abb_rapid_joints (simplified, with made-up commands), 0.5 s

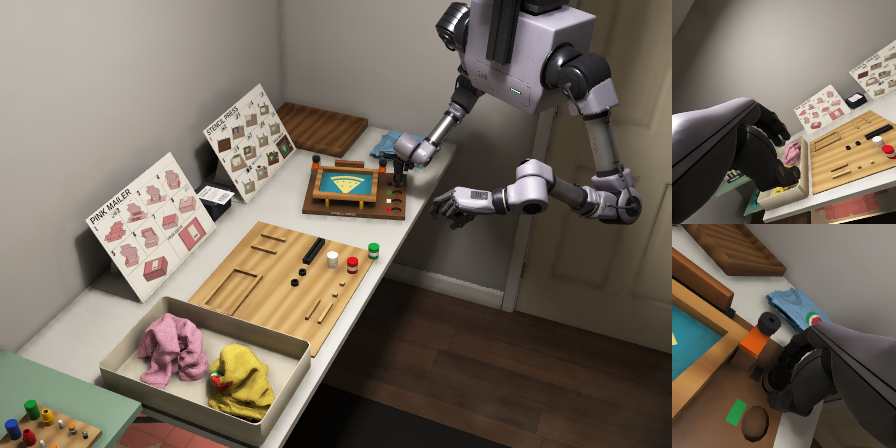R joints -44 15 94 -14 -79 146, 13 -457 53, 1 -2 -100, -67 -74 1, 43, tips 15 18 124, 23 76 125, 5 76 125, -11 41 64, -27 38 57. L joints -9 30 136 64 -57 -25, 434 181 411, 35 -41 -84, -54 65 -54, 40, tips 15 -19 124, 23 -74 126, 5 -74 125, -11 -40 66, -27 -38 59. Torso joints 763. Base. Camera 1531 1179 1450, -49 -65 -59, -80 60 1
T_ROB_R: MoveAbsJ [-43.8,14.6,94.4,-13.6,-79.1,146.2], v10, fine, tool0;
T_ROB_R: g_MoveTo 43.0;
T_ROB_R: Set_thumb [14.8,17.9,124.0];
T_ROB_R: Set_index [23.1,75.8,125.1];
T_ROB_R: Set_middle [5.0,75.9,125.3];
T_ROB_R: Set_ring [-11.4,41.1,63.9];
T_ROB_R: Set_little [-27.3,38.4,57.1];
T_ROB_L: MoveAbsJ [-8.5,30.4,136.4,63.6,-56.8,-25.4], v10, fine, tool0;
T_ROB_L: g_MoveTo 40.4;
T_ROB_L: Set_thumb [15.2,-18.9,124.2];
T_ROB_L: Set_index [23.0,-74.5,125.5];
T_ROB_L: Set_middle [5.0,-74.2,125.2];
T_ROB_L: Set_ring [-11.3,-39.9,66.2];
T_ROB_L: Set_little [-27.0,-37.5,59.3];
Set_torso [762.7];
Set_base [0.0,0.0,0.0];

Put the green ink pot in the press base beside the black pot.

T_ROB_R: MoveAbsJ [-46.5,15.9,99.7,-12.7,-81.8,146.0], v50, fine, tool0;
T_ROB_R: g_MoveTo 44.5;
T_ROB_R: Set_thumb [15.4,17.5,124.0];
T_ROB_R: Set_index [22.6,76.0,125.0];
T_ROB_R: Set_middle [5.0,76.2,125.3];
T_ROB_R: Set_ring [-11.6,40.5,65.2];
T_ROB_R: Set_little [-27.3,37.5,59.5];
T_ROB_L: g_MoveTo 40.0;
T_ROB_L: Set_thumb [15.2,-19.7,124.5];
T_ROB_L: Set_index [23.4,-73.8,125.6];
T_ROB_L: Set_middle [5.0,-74.0,125.2];
T_ROB_L: Set_ring [-11.5,-40.2,66.0];
T_ROB_L: Set_little [-27.3,-37.7,59.0];
